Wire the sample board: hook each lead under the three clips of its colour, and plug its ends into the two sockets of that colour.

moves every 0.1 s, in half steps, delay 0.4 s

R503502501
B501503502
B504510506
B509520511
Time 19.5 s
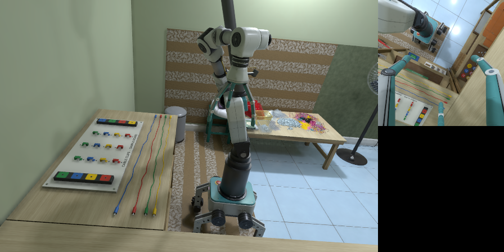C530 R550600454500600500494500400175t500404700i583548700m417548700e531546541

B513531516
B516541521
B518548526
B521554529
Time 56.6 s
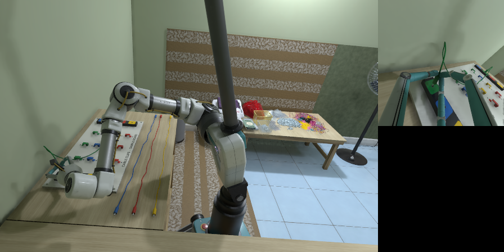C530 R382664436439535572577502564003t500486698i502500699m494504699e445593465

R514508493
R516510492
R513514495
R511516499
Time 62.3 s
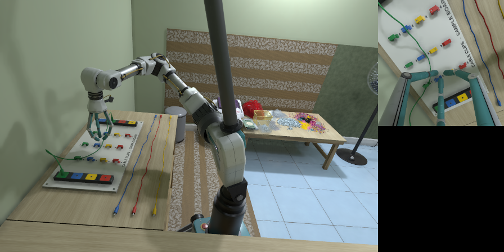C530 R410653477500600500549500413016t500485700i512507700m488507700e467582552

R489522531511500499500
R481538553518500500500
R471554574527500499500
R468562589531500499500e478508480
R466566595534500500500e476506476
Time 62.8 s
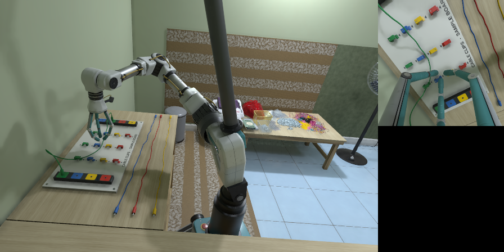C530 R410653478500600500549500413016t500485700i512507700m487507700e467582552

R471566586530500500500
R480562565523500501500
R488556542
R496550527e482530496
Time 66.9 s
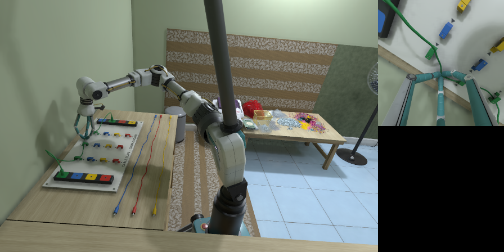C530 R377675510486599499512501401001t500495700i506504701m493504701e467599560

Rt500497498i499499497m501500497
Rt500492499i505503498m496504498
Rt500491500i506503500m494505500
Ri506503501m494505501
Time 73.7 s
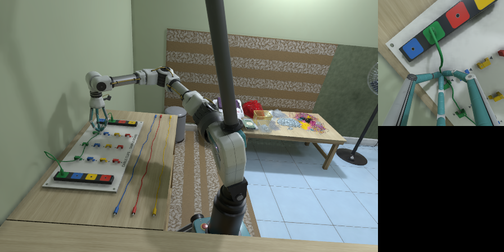C530 R386676533497600500543501410000t500496700i508505701m496503701e475603567

Rt500491499i503501499m493504498
Rt500491500i504503499m491505499
Rt500492501
Rt500497500m497502500
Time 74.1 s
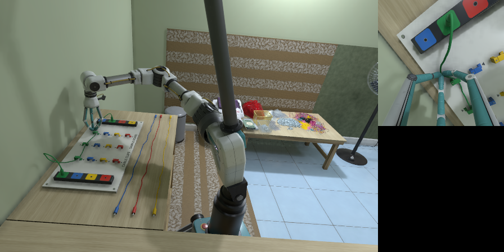C530 R378676533495600500544502410000t500496700i508505701m496503701e470601563

Rt500499500
R504498503t500498500i503503500m497502500
R508484502t500496500i505505500m496502500
R513466502499498498500
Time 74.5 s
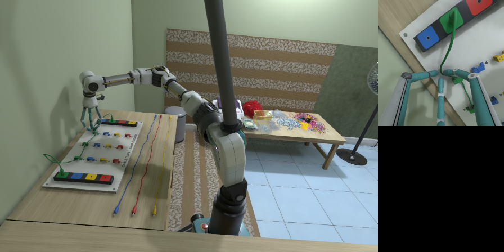C530 R376676533494600500544503410016t500486700i513507699m488507699e469601563

R514444501498498496500i503503500
R514428501500500496500i500500501
R513414502500500496500i498498500e498464483
R513408500t500503500i499498500m502499500
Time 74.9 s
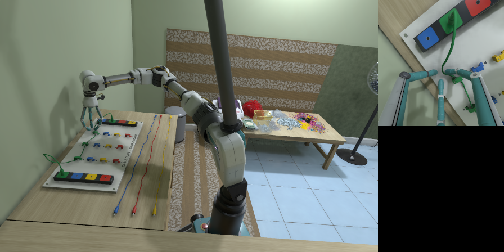C530 R377674533494600500544503410025t500482700i517510699m484509699e470601563

R518416479500498496500t500505500i495497500m504498500
R527430456500496496500
R532456440499494494500i496498500
R532476440499492494500t500504499i496497498m504497499
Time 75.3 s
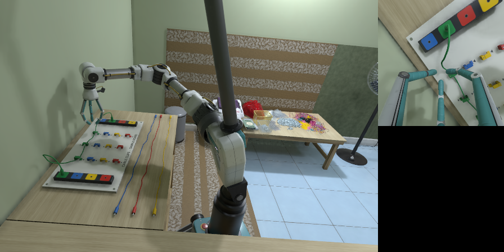C530 R379663533496600500545502411027t500481699i518511700m483510699e470598563

R523492458500494496500t500500501i499499500m501500500e487478480
R513498477t500499500e490486485
Re492490489
hold
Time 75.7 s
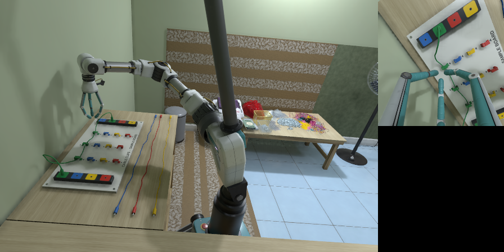C530 R383652526498600500547501412017t500486699i513508700m487507699e470593561

hold
Rm499500500
R506502511500508500500t500496500i503502500m496502500
R514502522500524500500
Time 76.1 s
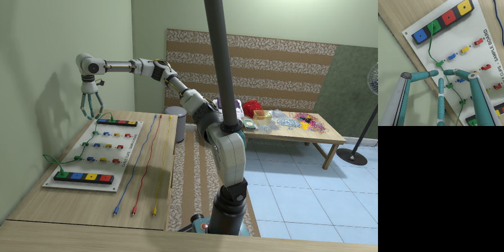C530 R385651521500600500549500413016t500486699i513507700m488507699e470591560

R528504540500544500500
R539504556500562500500
R550506569500576500500e545516542
R555506573500584500500
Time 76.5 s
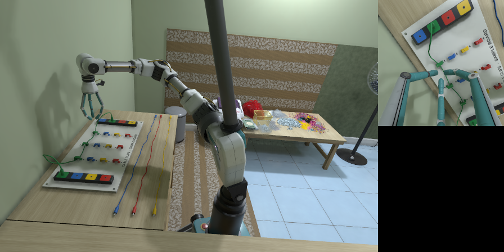C530 R386651522500600500547500412020t500483699i514508700m486508699e470592560

R562508574499586498500e550540548
R569508574499588498500e556548550
R577508577499588498500
R586506577500588500500
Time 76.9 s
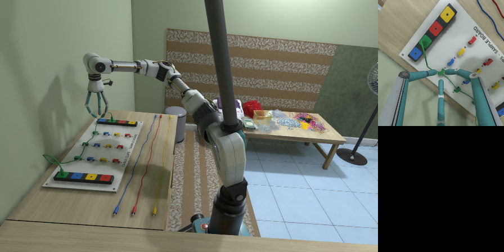C530 R392651531500600500514500401024t500482699i516509700m484509699e476594566

R592506576500588500500
R598506575500588500500
R592506567499578498500
R572506550499560498500
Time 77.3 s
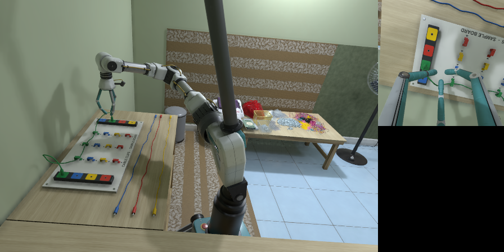C530 R403652542500600500466500406024t500482699i516509700m484509699e486602575

R551504536499542498500
R538504525499530498500
R535504522499526498500
R534504521500524500500e517514507
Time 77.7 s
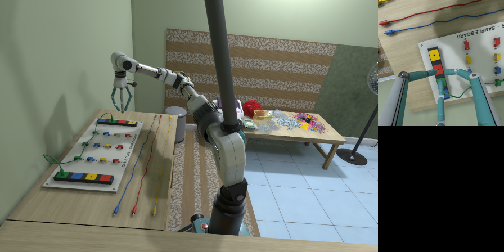C530 R418653554499600500427499431024t500482699i516509700m484509699e498614583

R533506523500524500500
R542504528500530500500
R566506544499548498500
R593506560501566497500
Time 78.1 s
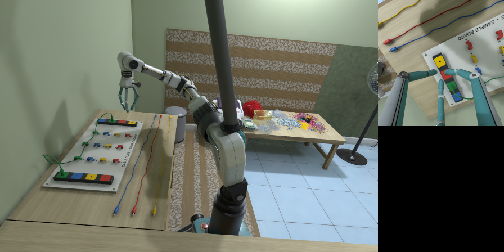C530 R424653558500600499416499446024t500482699i516509700m484509699e504620585

R616504574501584497500e626482519
R633508584502594499500e653468516
R633522584502596499500e667450507
R617540571502582499500e658436495
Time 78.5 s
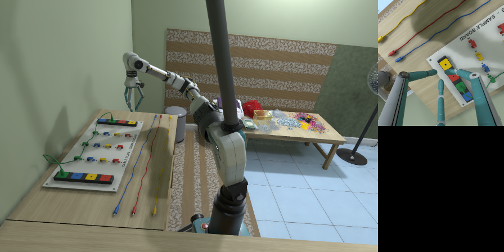C530 R431654562500600499408499461024t500482699i516509700m484509699e509623586

R574562547502554499500e616434488
R538572525e569448489
R515556510
hold
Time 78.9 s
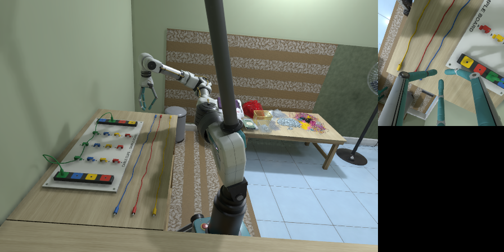C530 R450657574500600499400500509024t500482699i516509700m484509699e532620589

hold
hold
hold
R502514521498498501500
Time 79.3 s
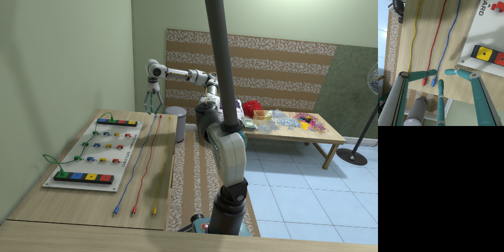C530 R457666578500600500403500526024t500482699i516509700m484509699e547612588

R505524540
R508538562498496501500
R508548570498496501500
R507554555
R504554534500498500500
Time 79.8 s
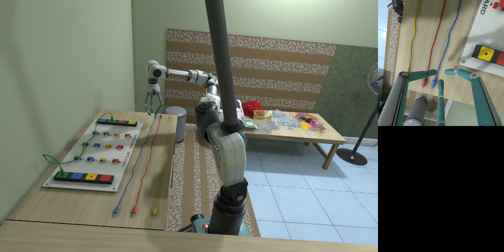C530 R457667578500600500403500526024t500482699i516509700m484509699e548611587

R504544516e504506500
R501532506
hold
R501510502
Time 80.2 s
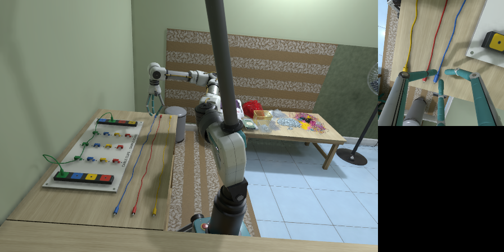C530 R458673588500600499403500524024t500482699i516509700m484509699e550611587

R501506502
Rt500502500i498499500m502499500
Rt500504500i496498500m503498500
Rt500504500
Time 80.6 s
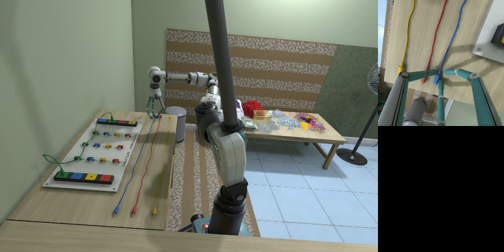C530 R458679589500600499403500523024t500482699i516509700m484509699e550611587

Rt500505500i496497500m503498500
Rt500499500i496497500m504498500
Rt500499500i496498500m504497500
Ri496498500m504497500
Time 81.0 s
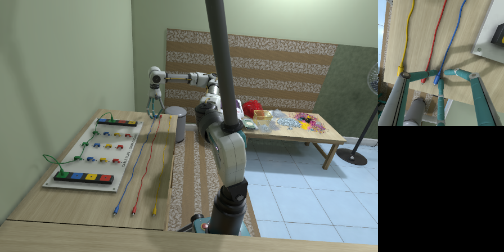C530 R458679589500600499403500523019t500484699i513508699m486508699e550611587

Ri496498500m504497500
Ri496498500m504497500
Ri496498500m504497500
Ri497498500m504497500
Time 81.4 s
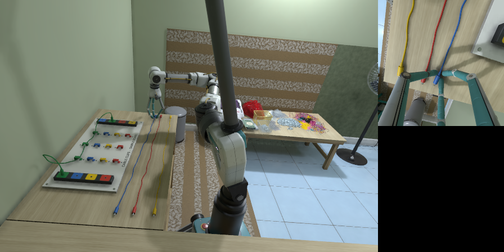C530 R458679589500600499403500523014t500484699i508505699m488507699e550611587

Rm504497500
Rm504497500
Rm505497500
Rm505496500
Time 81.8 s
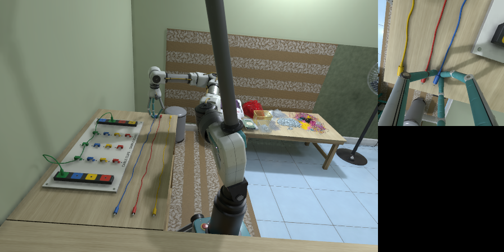C530 R458679589500600499403500523009t500483700i504502699m491506700e550611587

hold
Rt500505499i494498498m505496498
Rt500509497i489495495m510493495
Rt500512496i485492493m514491493
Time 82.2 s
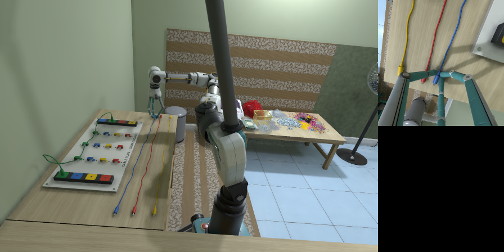C530 R458679589500600499403500523007t500483700i504501700m493505700e550611587

hold
hold
R492480498494500501500
R478450493488502504500
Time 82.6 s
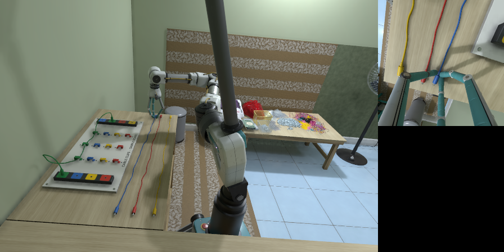C530 R458679589500600499403500523004t500485699i502500699m494504700e550611587

R460410489481504508500
R446386483475506509500e444514509
R426384476464510513500
R406398468453512514500
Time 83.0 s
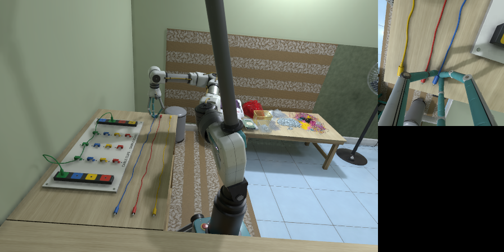C530 R457678589500600498403500524003t500485699i502500699m495504699e550611587

R385426462444514518500
R369454454438516519500
R361478451434518521500
R357492449433518522500
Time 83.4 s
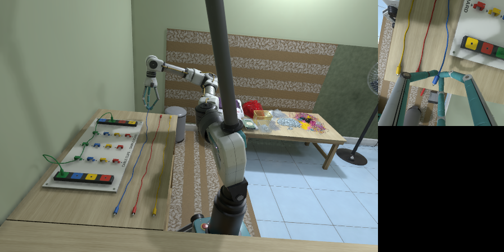C530 R447660585494598483404499528003t500485699i502500699m495504699e542613588

R357502449433518524500
R356506447433520524500
R356508447432520525500
R356510447433520522500
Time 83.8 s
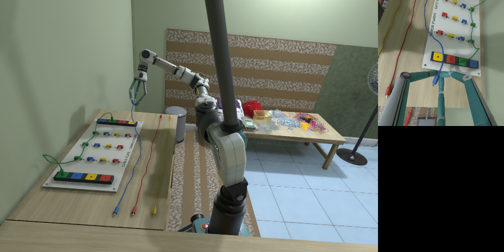C530 R426651575482586452407500536003t500485699i502500699m495504699e527616589

R368520452439520521500
R384532457447518519500
R421546471462512513500
R454556486477508508500
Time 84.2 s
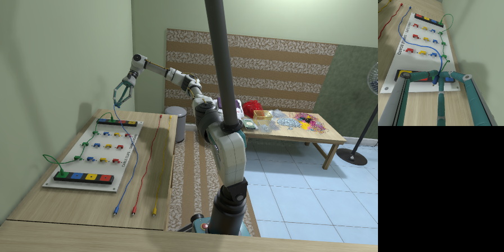C530 R401650564466559427411504545003t500485699i502500699m495504699e513618587

R481560494
R494556501
R501542502
hold
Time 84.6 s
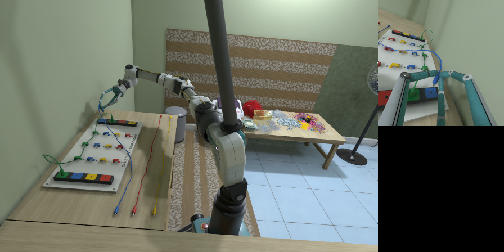C530 R383653556456533417414510550003t500485699i502500699m495504699e501621584

hold
hold
R501502502
hold
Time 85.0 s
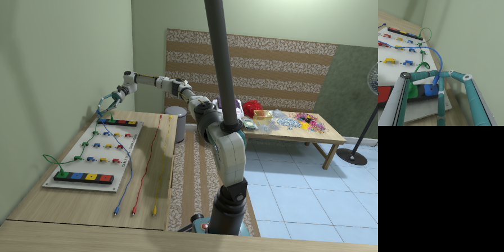C530 R381661556454531416414510551003t500485699i502500699m495504699e498623583

R502506504
R504514507
R504520507
R501522502
R499518498
R500514500
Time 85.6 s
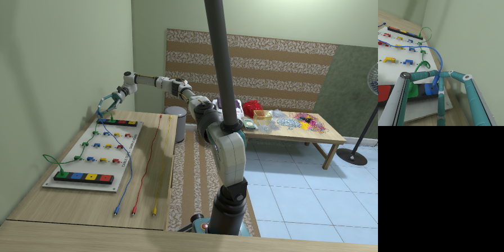C530 R381662556454531417414510551003t500485699i502500699m495504699e498623583

R501510506
R504508512
R506508515
R507510517
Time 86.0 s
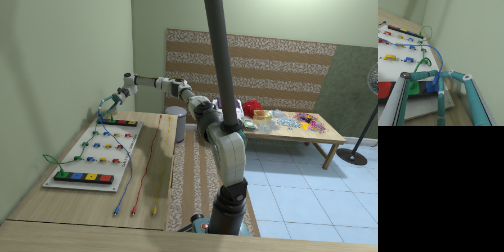C530 R381664556454531417414510551003t500485699i502500699m495504699e497624583

R504512516t500509497i488494495m512492495
R503516514t500510497i486493494m513491494
R501516511
hold
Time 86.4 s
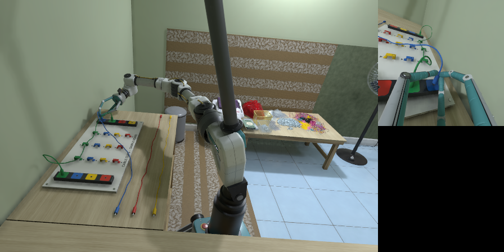C530 R382665557454531417414510551003t500485699i502500699m495504699e497624582

hold
hold
hold
R500516504
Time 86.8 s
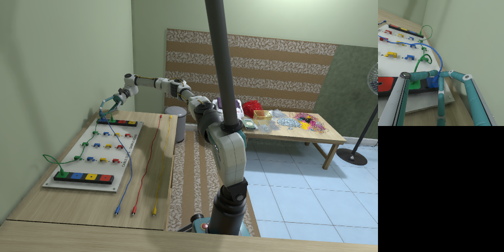C530 R382666558454530416414510551003t500485699i502500699m495504699e496624582

R498520505
R498524505
R498526505
R497528506
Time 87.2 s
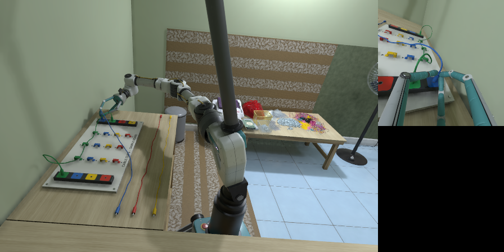C530 R382666558454530416414510551003t500485699i502500699m495503699e495625582

R497526506i486494494
hold
Rt500512496
hold
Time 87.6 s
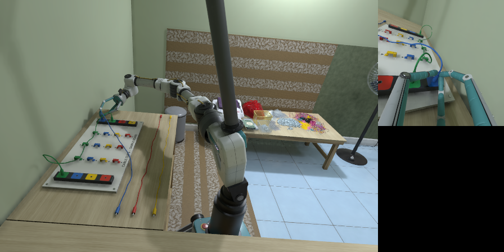C530 R382667559454530416414511551003t500484699i503499699m495503699e494625581

hold
R500512504
R502502504t500510498i489496496m509495496
R502500504t500503500i496499499m503498499
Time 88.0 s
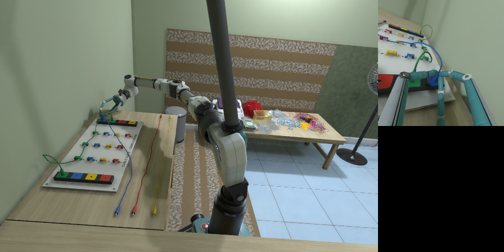C530 R382667559454529416414511550004t500483699i503498699m496502699e494626581

R502502504503500501500t500499500i501500500m499500500
Rt500498500i501500500m499500500
Ri502501500m499501500
R503502501t500498500i502502500m499501500
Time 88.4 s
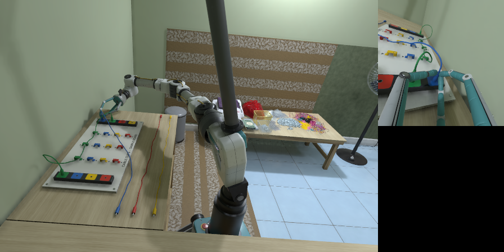C530 R382667559454530416414511551004t500483699i503498699m496502699e494625581

hold
Rt500499499
R503500505
R513488525t500501500i504503500m495503500
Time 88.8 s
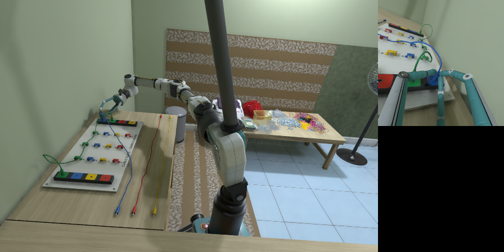C530 R382667559454531417414510551009t500480699i505499699m494503699e495625582

R525468548t500502501i507506500m494504500
R532430560t500503501i506506500
R532394556t500499500i506506500m495503500
R529368534500494504500t500499500
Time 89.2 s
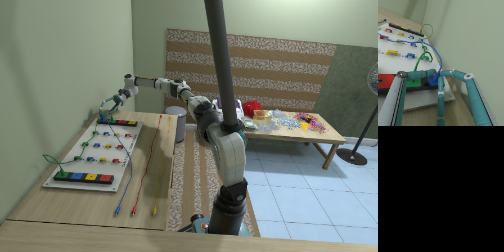C530 R382667559454531417414510551011t500479699i506500699m493504699e496625582

R530364505504484512500t500501500
R534400457508466523500t500502500
R539446416512450535500
R542484387513438545500
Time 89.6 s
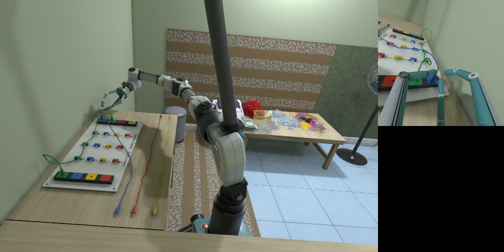C530 R387655567454531417414510551022t500480699i514508699m486508699e498623583

R543504373515432549500
R545512367515430549500
R546514365515428549500
R545514363515428549500e461504482
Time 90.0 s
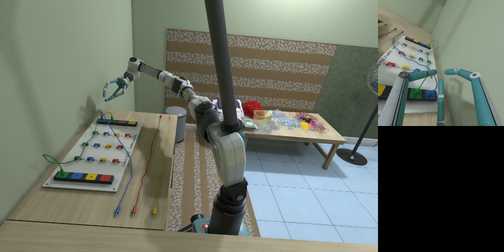C530 R393639559467530411406496534024t500482699i516509699m484509699e499620583

R544514361515428549500e455502479
R546512360515430549500e452500478
R546512360515430549500
R548510359515430549500
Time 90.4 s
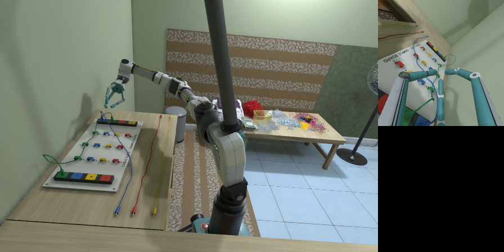C530 R402641537494532406405468495024t500482699i516509699m484509699e495622582

R548510359515430549500
R549510358515430549500
R549510358515430549500
R550508356516430551500e427494448
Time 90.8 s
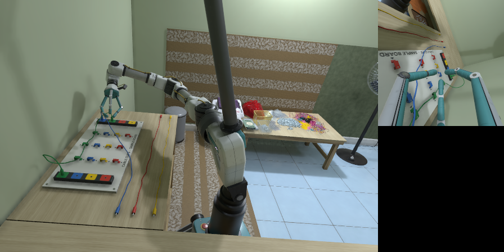C530 R411643515521542412427447457024t500482699i516509699m484509699e488622579

R553508356516430551500e421490440
R555508356516430551500e415488430
R555510356515432549500e413490422
R555510356515432549500e408488408
